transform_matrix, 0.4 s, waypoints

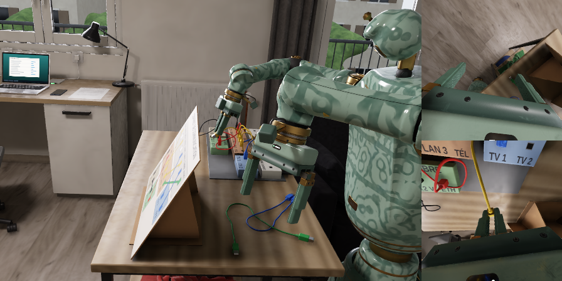R 542 -321 137, 33 12 -94, -31 95 1, 12. L 503 344 237, 20 15 -97, 57 -82 -1, 110. Base. Camera 662 932 582, -7 -93 -36, -100 5 6
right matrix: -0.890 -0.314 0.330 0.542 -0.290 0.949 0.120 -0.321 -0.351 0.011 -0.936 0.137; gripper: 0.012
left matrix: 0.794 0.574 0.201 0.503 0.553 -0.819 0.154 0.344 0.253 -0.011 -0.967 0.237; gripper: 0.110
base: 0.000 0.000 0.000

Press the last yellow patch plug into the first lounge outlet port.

right matrix: -0.988 0.065 0.141 0.519 0.066 0.998 0.000 -0.403 -0.140 0.010 -0.990 0.140; gripper: 0.000
